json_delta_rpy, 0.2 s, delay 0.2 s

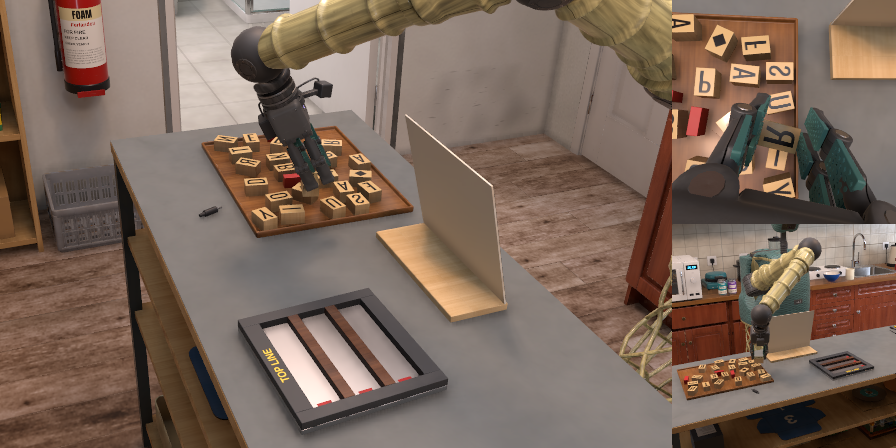R 625 -512 102, -40 12 -91, 42 91 -7, 41. Base. Camera 1303 589 752, -47 -72 -51, -85 53 4

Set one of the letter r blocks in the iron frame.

{"arm": {"position": {"x": 35.0, "y": 45.5, "z": -0.8}, "rotation": {"roll": -0.3, "pitch": 0.1, "yaw": -11.2}, "grip": 0.27}}
